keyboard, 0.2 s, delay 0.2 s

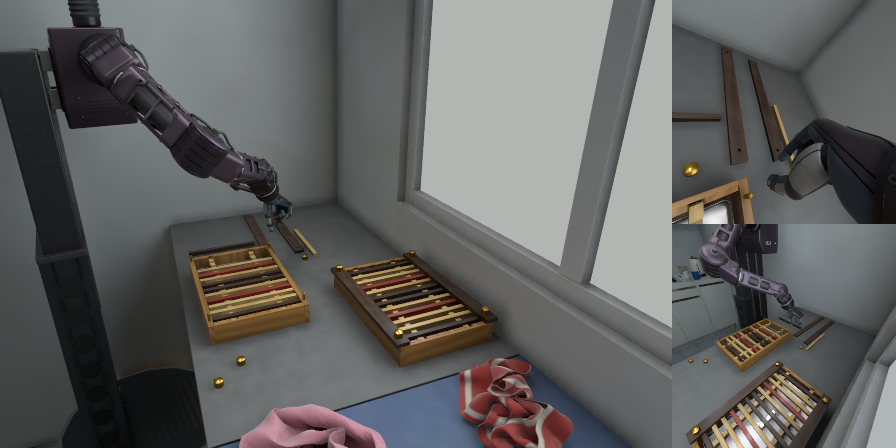R -177 508 1221, -3 100 -6, 45 7 89, 10, tips 13 23 104, 13 55 105, 6 36 62, -8 34 55, -18 33 49. Base. Camera 614, 0 38 92, 100 1 0

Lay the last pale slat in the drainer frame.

> d16 w21 e8
